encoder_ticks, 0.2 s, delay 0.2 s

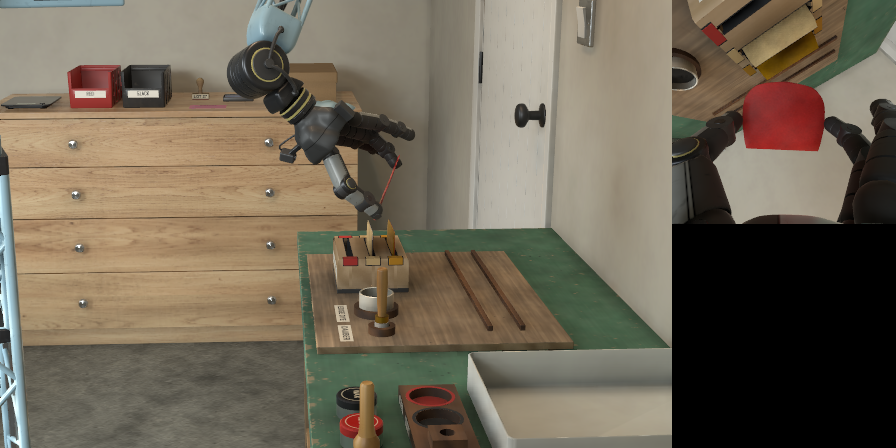R joints 11 73 -29 130 -24 -74 -28, 546 -315 199, 71 -17 -68, 59 67 45, 105, tips 0 -65 176, 30 109 168, 0 63 178, -30 109 168. Torso joints 830. Camera -203 -1860 569, 38 89 -25, 92 -40 0
2175,2874,1715,3529,1770,1204,1727,105,0,-65,176,30,109,168,0,63,178,-30,109,168,830

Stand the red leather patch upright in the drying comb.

2060,3035,1755,3576,2059,948,1448,90,0,-62,176,30,110,168,0,58,178,-30,110,168,830
